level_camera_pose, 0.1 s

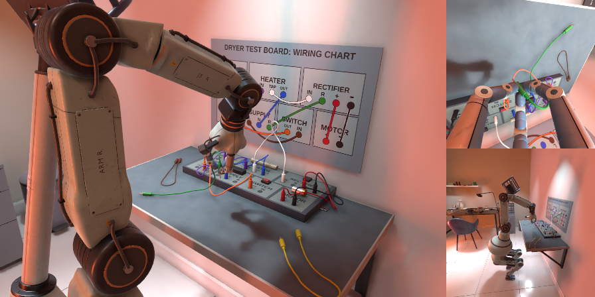R -2 367 807, -18 92 36, -28 -40 87, 9, tips 0 -13 145, 11 6 146, -10 5 146. Base. Camera 505, 0 36 93, 100 -1 0
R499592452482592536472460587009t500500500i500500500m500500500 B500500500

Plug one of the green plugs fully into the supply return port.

R502593467478585547470448580000t500504498i488495494m512497494
